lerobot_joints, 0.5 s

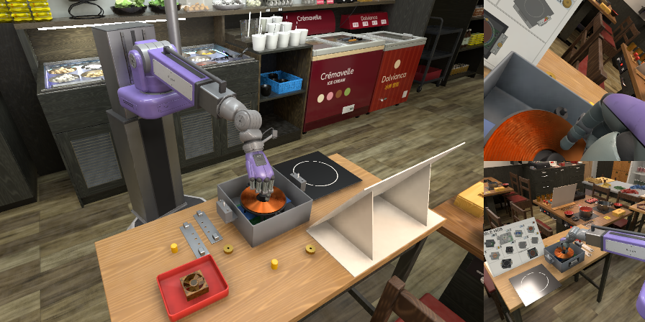R joints 3 80 79 -19 -48 32, 705 -60 87, -1 -1 -100, 90 -43 -1, 22, tips 15 18 122, 15 75 122, 6 35 83, -8 31 77, -18 32 70. Torso joints 706. Base. Camera 1161 -621 668, -59 60 -54, 71 70 0
{"j1.pos": 2.5, "j2.pos": 80.0, "j3.pos": 79.0, "j4.pos": -19.1, "j5.pos": -47.6, "j6.pos": 31.6, "grip.pos": 24, "thumb_x.pos": 15.1, "thumb_y.pos": 18.2, "thumb_z.pos": 121.6, "index_x.pos": 15.5, "index_y.pos": 75.2, "index_z.pos": 122.4, "middle_x.pos": 6.5, "middle_y.pos": 35.4, "middle_z.pos": 83.2, "ring_x.pos": -8.5, "ring_y.pos": 31.2, "ring_z.pos": 77.3, "little_x.pos": -18.4, "little_y.pos": 32.0, "little_z.pos": 69.6, "t1.pos": 706.2, "forward.pos": 0.0, "left.pos": 0.0, "turn_left.pos": 0.0}

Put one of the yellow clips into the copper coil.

{"j1.pos": 8.2, "j2.pos": 84.2, "j3.pos": 139.6, "j4.pos": -10.6, "j5.pos": -49.0, "j6.pos": 17.3, "grip.pos": 22, "thumb_x.pos": 15.1, "thumb_y.pos": 20.0, "thumb_z.pos": 121.8, "index_x.pos": 15.3, "index_y.pos": 75.2, "index_z.pos": 122.3, "middle_x.pos": 6.5, "middle_y.pos": 36.4, "middle_z.pos": 86.2, "ring_x.pos": -8.3, "ring_y.pos": 31.4, "ring_z.pos": 78.1, "little_x.pos": -18.3, "little_y.pos": 32.8, "little_z.pos": 70.2, "t1.pos": 706.2, "forward.pos": 0.0, "left.pos": 0.0, "turn_left.pos": 0.0}
